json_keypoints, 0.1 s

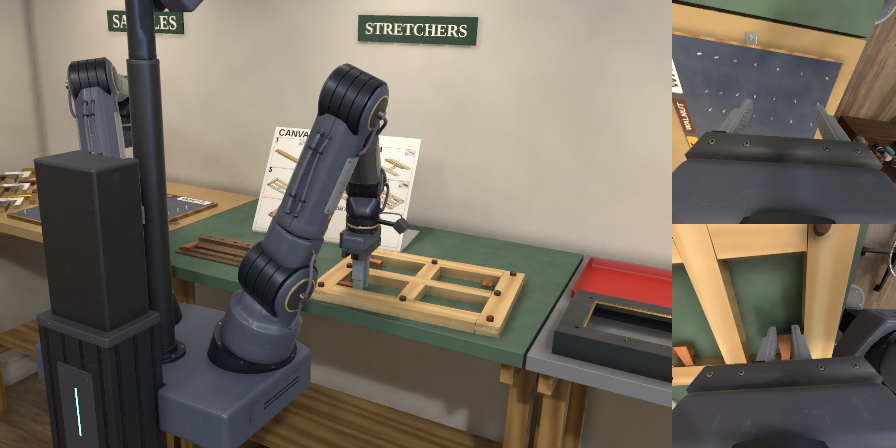R 326 -231 23, 0 1 -100, -99 -11 0, 21. L 402 520 151, 0 0 -100, -100 -7 0, 88. Base. Camera -840 -816 560, 83 46 -30, 49 -87 2
{"right": {"points": [326.8, -231.1, 142.8, 346.7, -228.2, 22.7, 306.2, -232.8, 22.8]}, "left": {"points": [401.5, 519.7, 270.9, 347.6, 516.0, 150.9, 455.8, 523.3, 151.0]}, "base": [0.0, 0.0, 0.000]}

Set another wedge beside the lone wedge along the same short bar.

{"right": {"points": [326.0, -221.5, 143.4, 344.4, -218.7, 23.3, 306.7, -222.9, 23.4]}, "left": {"points": [401.7, 519.6, 271.0, 347.7, 515.8, 150.9, 455.9, 523.1, 151.0]}}
